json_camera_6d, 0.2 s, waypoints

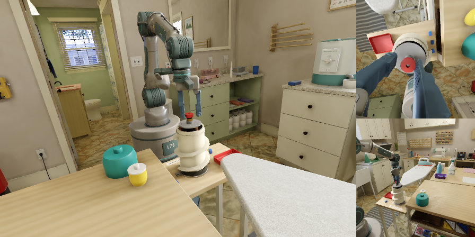R 27 -14 697, 8 94 34, -100 8 3, 44. Camera 481, -9 -94 -34
{"arm": {"position": [0.027, -0.014, 0.697], "rotation": [0.002, 0.345, -0.939, -0.997, 0.079, 0.027], "gripper": 0.044}}

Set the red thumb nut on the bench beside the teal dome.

{"arm": {"position": [0.027, -0.017, 0.706], "rotation": [-0.467, 0.337, -0.818, -0.880, -0.089, 0.466], "gripper": 0.044}}
